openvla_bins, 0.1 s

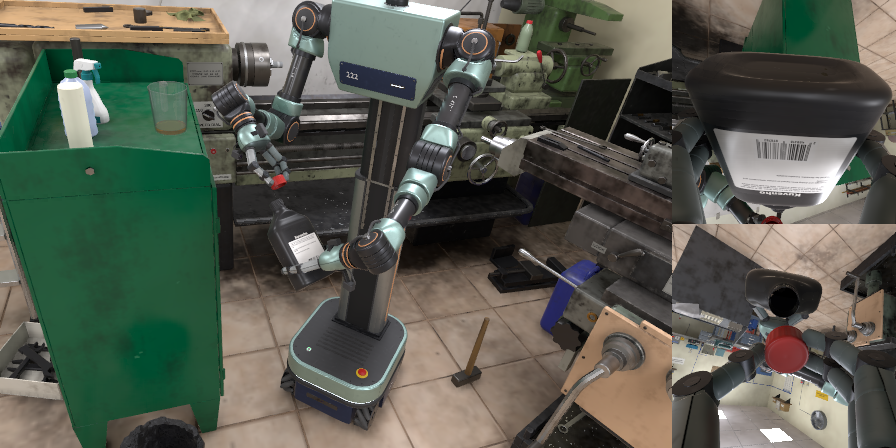R -149 -109 1215, 49 86 -12, 53 -19 83, 30, tips 0 -23 145, 12 24 146, -12 24 146. L -71 91 1212, -67 14 73, -68 29 -67, 109, tips 0 64 145, 12 -61 147, -12 -62 147. Camera 1776, 10 -83 -54

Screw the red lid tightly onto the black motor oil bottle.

128 128 128 128 128 128 30 128 128 128 128 128 128 128 128 128 128 128 128 128 128 128 191 128 127 128 128 127 128 128 128 128
